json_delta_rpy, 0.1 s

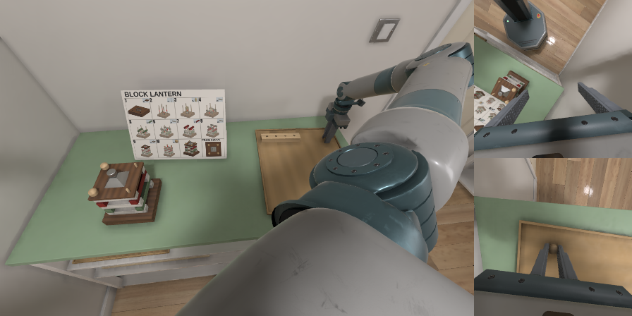R 269 -855 802, -1 0 -100, -73 69 1, 22. L 562 289 1241, 0 0 -100, 0 100 0, 128. Base. Head -46 50. Camera 107 -57 1485, 44 -46 -77, -72 -70 0

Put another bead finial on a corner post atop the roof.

{"right": {"position": {"x": 0.4, "y": 1.0, "z": 10.4}, "grip": 0.00}}
